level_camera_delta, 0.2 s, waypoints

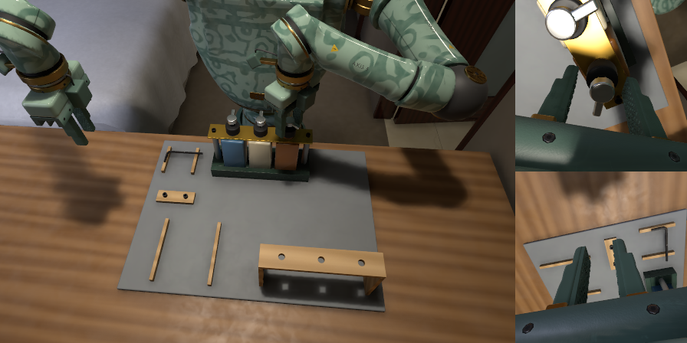R -331 459 416, -1 100 -1, 8 1 100, 25. L 61 523 493, 0 100 0, 71 0 71, 46. Base. Camera 695, -1 82 58, 100 1 0

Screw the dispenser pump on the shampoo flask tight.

R500500500 L500479499500474500500 B500500500
